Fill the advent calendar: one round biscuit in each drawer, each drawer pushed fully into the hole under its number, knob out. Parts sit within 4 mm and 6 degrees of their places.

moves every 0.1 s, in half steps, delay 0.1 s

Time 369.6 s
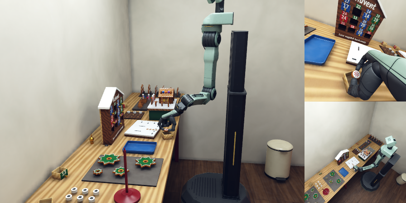C516 R521678679487597479414500551016t523532629i523581630m508553581r487550572e607629749

R500510500
hold
R500502500t499502500i500498500r500500501
Rt500501500i500499500r500500501
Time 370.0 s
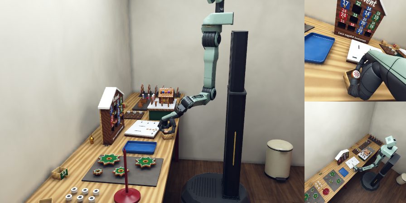C516 R521681679488597479415500552016t523532629i523581630m508553581r487550572e607629748

Rt500499500i500501500r500500499
Rr500500499
Rt500499500
Rt500499500i500501500
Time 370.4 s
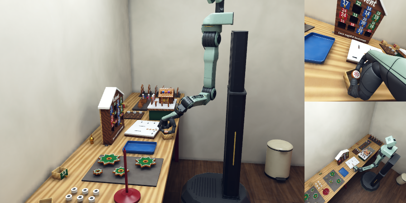C516 R521681679488597479415500552018t522531629i523582631m508553581r487550572e607629748

Rt500496500i499503500
hold
Rt500498500i500502500m500500502r500499502
Rm500499505r500499505
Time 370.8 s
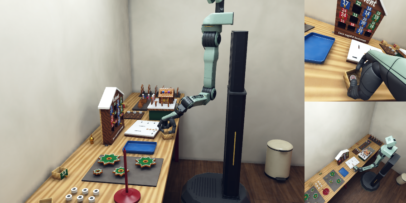C516 R521681679488597479415500552022t522528629i522585631m508553581r487550572e607629748

R500498500m500499506r500499506
R500488500m500500505r500500505
R500476500m500500503r500500503
R500470500m500500502
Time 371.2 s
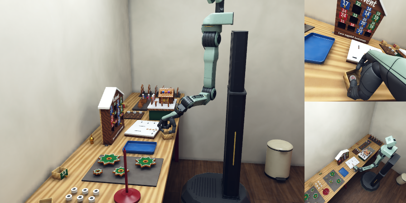C516 R521680679488597479415500552022t522527629i523585631m508552587r487549578e607629748

R500472500
R500484500
hold
hold
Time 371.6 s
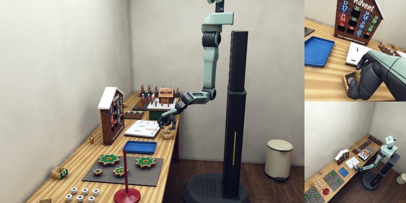C516 R521674679488597479415500552022t522528629i523585631m508552589r487549579e607629748

hold
Rt501497504i499504506
Rt500487515i497516516
Rt502473519i497530517
Rt498468514i498533510
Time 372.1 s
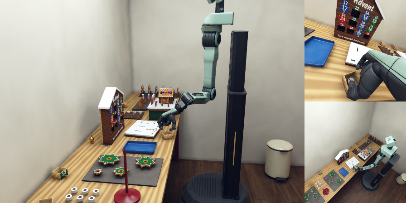C516 R521674679488597479415500552036t523519639i520597643m508552589r487549579e607629748

Rt498473504i500521502
Rt497486499
Ri501502500
Rt499498499
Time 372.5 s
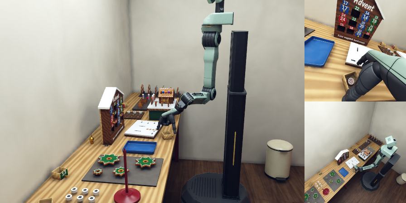C516 R521674679488597479415500552081t521488648i519625649m508552589r487549579e607629748

Rt499505501i500499501
R502498500498504501500t499508501i499496501
R506498501495508505500t500511501i500493501
R510496502492514506500t500511500i500491501
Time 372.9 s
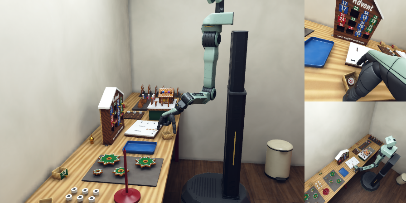C516 R521674679486597478416500554074t520494649i519622649m508552589r487549579e607629748

R515494506487520509500t500511500i500490500
R519492505485526511500t500511500i500490500
R521492505485530513500t500505500i500490500
R521492505486530515500t500505500i500495500
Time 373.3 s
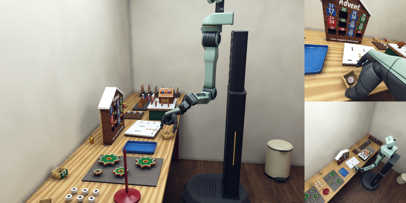C516 R524672680475593472426500567054t520508649i520608650m508552589r487549579e609629751

R522492503486530515500i500495500
R522492503486530517500i500498500
R520492503487530518500t500504500i500495500m500500497r500500497
R520492503489530518500t500499500i500499500m500500501r500500501
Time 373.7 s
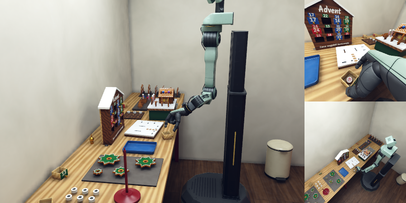C516 R528670681456585471444500583048t520511649i520602650m508552589r487549579e609629752

R520492501489530518500t500504500i500495500m500500499r500500499
R520492501491530518500t500499500i500501500m500500502r500500502
R520494503494528517500
R516498502495522513500
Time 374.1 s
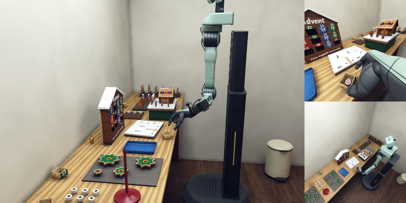C516 R532668682438575477465499594044t520513649i520600650m508552589r487549579e608629749

R510504500496516509500
R504514499
R502520500500502500500
R500514500
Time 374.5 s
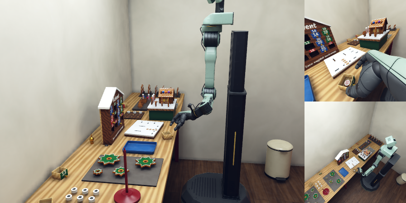C516 R534670682431570482474500597046t520512649i520601650m508552590r487549580e607629746

hold
R500500500
hold
R500500502
R493500502500496500500
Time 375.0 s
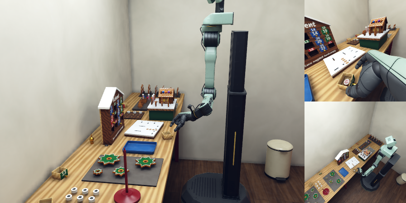C516 R534671682431570482474500597046t520511649i520601650m508552590r487549580e607629746

R487498503500490498500
R481498503500484498500
R476498504500478498500
R469498507503472497500
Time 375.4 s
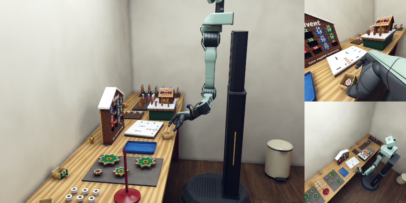C516 R531671682434572476465500594046t520511649i520601650m508552590r487549580e608629749

R467498508503468497500
R467496508501466496500
R469496507501464496500
R472496505502464499500
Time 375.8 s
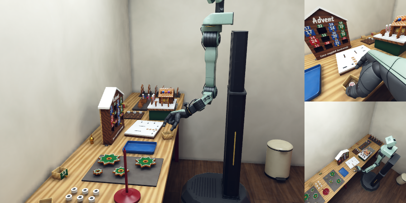C516 R524670683445574462443500583046t520511649i520601650m508552590r487549580e612629758

R474496506502466499500
R476496504503466497500
R478496505505464497500
R479496503504464499500
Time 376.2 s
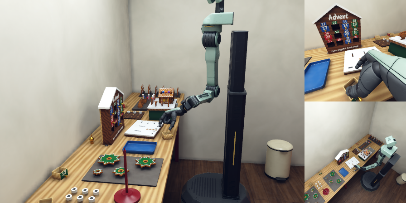C516 R519670684459577451423501564046t520511649i520601650m508552590r487549580e618628764

R481498503502466499500
R483498502502468499500
R485496501502470499500
R487496501504472499500
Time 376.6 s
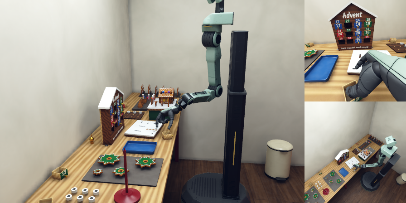C516 R515669684474579444409500542046t520511649i520601650m508552590r487549580e622627764

R487496501504472501500
R487498501502472500500
R489498502502472499500
R490496500504472499500
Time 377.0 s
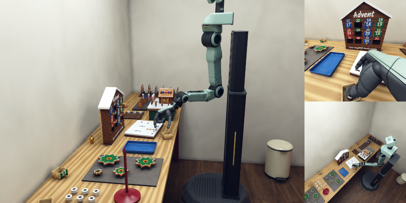C516 R513669684487580442402500521046t520511649i520601650m508552590r487549580e623627761

R490498500506472499500
R490498500504470499500
R488496499504466501500
R490496500506466501500
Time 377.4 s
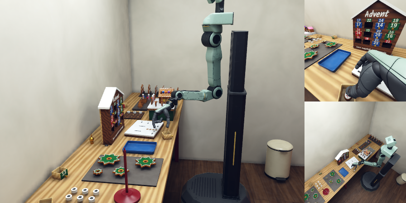C516 R511668683501582443400500498046t520511649i520601650m508552590r487549580e620628756

R490498498506468501500
R492498498504472501500
R494496499502476500500
R496498499502482500500
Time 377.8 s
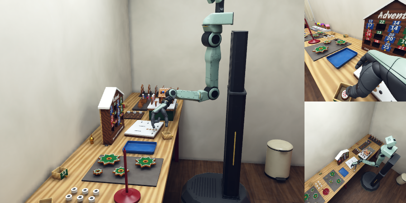C516 R510668683513584448403500475046t520511649i520601650m508552590r487549580e613629752

R498498500502488500500
R498498500502494500500
R500500500500498500500
hold
